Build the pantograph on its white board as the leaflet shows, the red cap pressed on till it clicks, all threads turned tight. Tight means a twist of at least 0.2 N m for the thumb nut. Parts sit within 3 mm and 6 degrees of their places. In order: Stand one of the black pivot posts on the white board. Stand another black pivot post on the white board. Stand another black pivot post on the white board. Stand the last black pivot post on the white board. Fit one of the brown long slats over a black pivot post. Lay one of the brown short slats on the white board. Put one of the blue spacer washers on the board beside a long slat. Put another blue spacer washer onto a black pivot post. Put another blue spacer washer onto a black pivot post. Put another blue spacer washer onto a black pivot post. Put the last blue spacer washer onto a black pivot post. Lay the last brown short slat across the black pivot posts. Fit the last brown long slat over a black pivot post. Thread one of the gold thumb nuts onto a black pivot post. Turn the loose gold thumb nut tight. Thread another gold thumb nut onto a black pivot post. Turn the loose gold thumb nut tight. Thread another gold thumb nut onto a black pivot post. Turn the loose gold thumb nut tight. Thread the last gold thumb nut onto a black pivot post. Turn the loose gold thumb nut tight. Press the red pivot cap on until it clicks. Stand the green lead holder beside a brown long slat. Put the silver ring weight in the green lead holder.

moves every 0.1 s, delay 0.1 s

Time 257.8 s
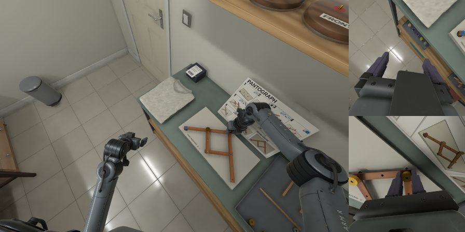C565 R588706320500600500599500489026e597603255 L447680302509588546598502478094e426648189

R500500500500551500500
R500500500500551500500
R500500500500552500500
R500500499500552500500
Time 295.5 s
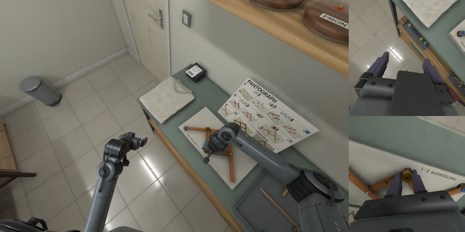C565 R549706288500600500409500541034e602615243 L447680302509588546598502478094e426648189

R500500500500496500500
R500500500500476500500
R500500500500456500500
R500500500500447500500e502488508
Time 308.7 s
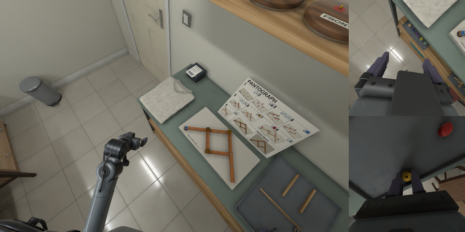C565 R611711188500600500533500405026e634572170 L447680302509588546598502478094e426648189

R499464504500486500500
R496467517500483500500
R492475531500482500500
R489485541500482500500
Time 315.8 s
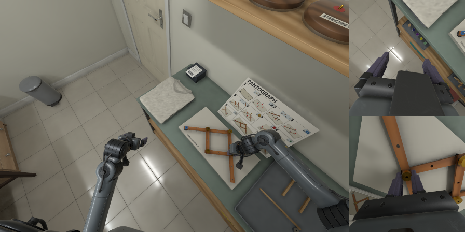C565 R584705285500600500405500530026e617613223 L447680302509588546598502478094e426648189

R500501499500549500510
R500501499500530500508
R500501499500511500500
hold
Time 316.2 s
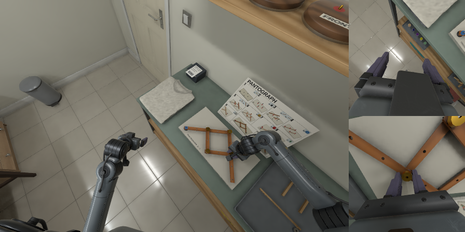C565 R584705284500600500436500577036e616616221 L447680302509588546598502478094e426648189

R500500501500496500500
R499500501500476500500
R499500500500456500500
R500500500500447500500e505490506
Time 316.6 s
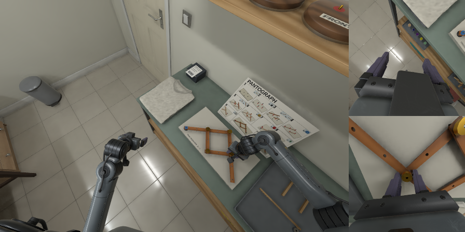C565 R584706284500600500420500559034e616616222 L447680302509588546598502478094e426648189

R501499500500445500500
R500499500500445500500
R499500500500446500500
R500500500500446500500
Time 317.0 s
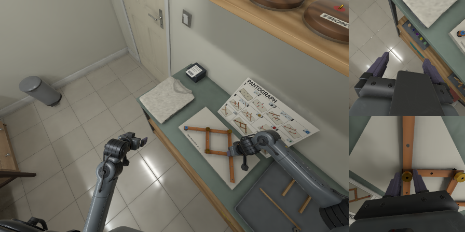C565 R584705284500600500402500480034e618612224 L447679302509588546598502478094e426648189

R501500500500445500500
R501500500500445500500
R500500500500446500500e502490507
R499500500500445500500
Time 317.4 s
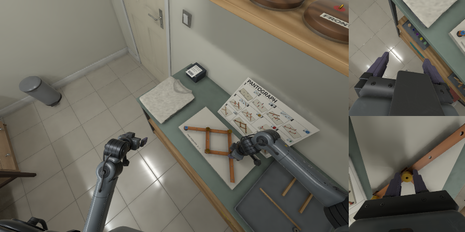C565 R584705284500600500449500414034e619609225 L447679302509588546598502478094e426648189

R499500500500445500500
R500500500500446500500
R500500500500446500500
R500500500500445500500
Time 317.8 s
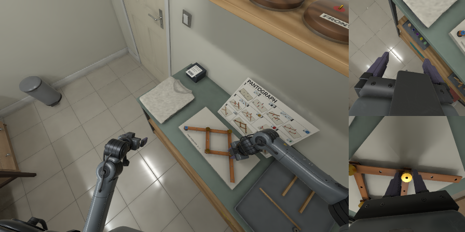C565 R584705284500600500529500404034e620605228 L447680302509588546598502478094e426648189

R500500500500445500500
R500500500500446500500e502489506
R500500500501446500500
R500499500501445500500
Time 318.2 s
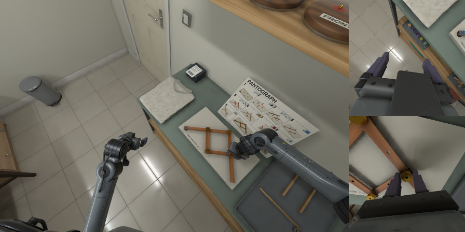C565 R584705284500600500591500458034e620602231 L447680302509588546598502478094e426648189

R500500499500446500500
R500500500500446500500
R500500501500445500500
R500500501500445500500
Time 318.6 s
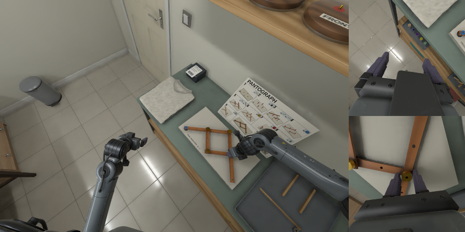C565 R584705284500600500592500539034e621598232 L447680302509588546598502478094e426648189

R500500500500446500500e499489509
R500500500500446500500
R500499500500449500500
R500500499500468500500
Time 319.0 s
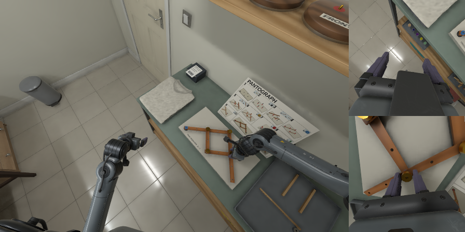C565 R584705285500600500534500594034e620593236 L447680302509588546598502478094e426648189

R500500500
hold
R500500500500500500467
R500500500
hold
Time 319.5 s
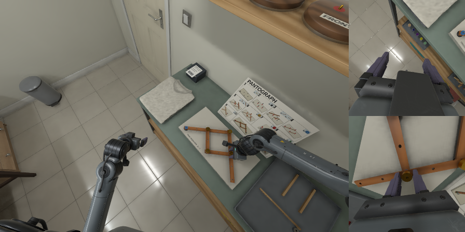C565 R584705284500600500515500599034e620592237 L447680302509588546598502478094e426648189

hold
hold
hold
hold
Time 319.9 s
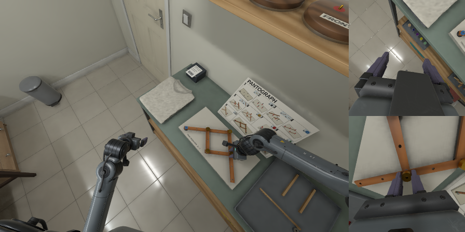C565 R584705284500600500515500599026e620592237 L447680302509588546598502478094e426648189

hold
R500500500500524500500
R500500500500547500500
R500500500500554500500
R500500500500554500500
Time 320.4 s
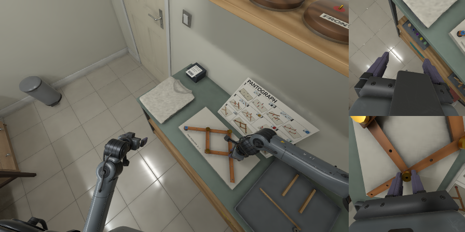C565 R584705284500600500557500582026e620594235 L447680302509588546598502478094e426648189

R500500500500554500500
R500500500500554500500
R500500500500555500500
R500500500500555500500e500506496
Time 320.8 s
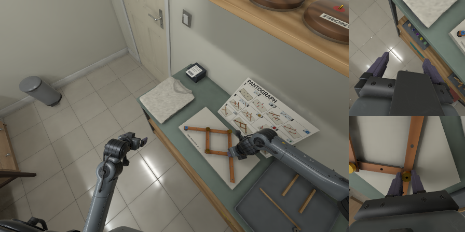C565 R584705284500600500599500513026e621598232 L447680302509588546598502478094e426648189

R500500500500554500500
R500500500500555500500
R500500500500555500500
R501500500500554500500
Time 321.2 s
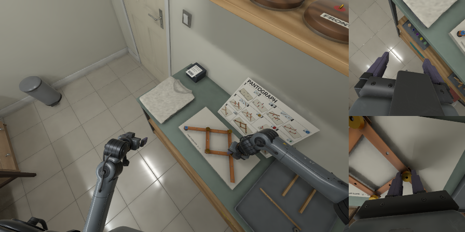C565 R584705284500600500576500435026e620602230 L447679302509588546598502478094e426648189

R501500500500554500500
R501500500500555500500
R501500500499555500500
R501500500499555500500e497506498
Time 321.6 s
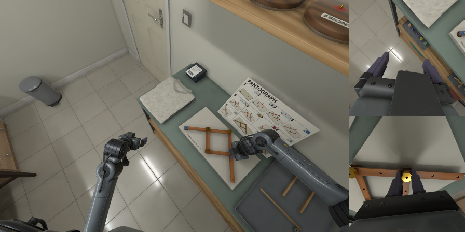C565 R584705285500600500502500400026e620606227 L447679302509588546598502478094e426648189

R500500500500554500500
R500500499500554500500
R500500499500555500500
R500500499499555500500
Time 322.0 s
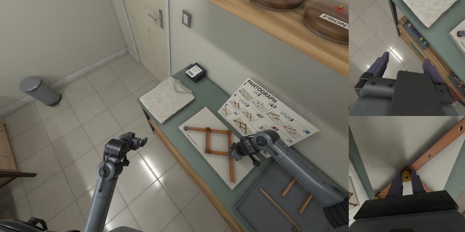C565 R584706285500600501428500431026e619609225 L447680302509588546598502478094e426648189

R500500499499554500500
R500500499500555500500e498506497
R500500499500555500500
R500500499500554501500
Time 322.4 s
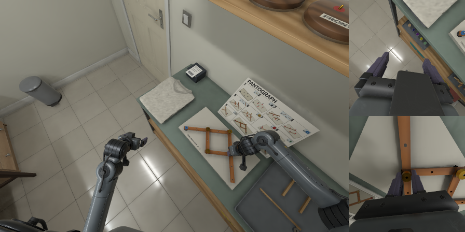C565 R584706284500600501400500508026e617613223 L447680302509588546598502478094e426648189

R500500499500554501500
R500500500499551500510
R500500500499532500508
hold
